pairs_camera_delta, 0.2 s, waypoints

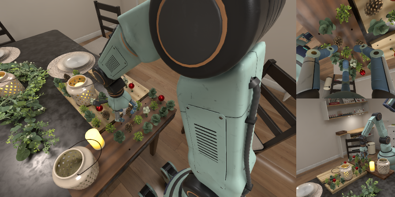R -107 70 625, 8 62 78, 26 -77 59, 48, tips 0 -32 147, 28 16 147, -27 16 147. Base. Head -42 50. Camera 676, 0 -65 -76

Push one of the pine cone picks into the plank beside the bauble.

position x=+8 y=+25 z=-4 rotation rx=-0.5 ry=-3.2 rz=-3.8 grip=+1 thumb thumb_x=+0 thumb_y=-1 thumb_z=+0 index index_x=+0 index_y=+0 index_z=+0 middle middle_x=+0 middle_y=+0 middle_z=+0 | base forward=+0 left=+0 turn_left=+0.0
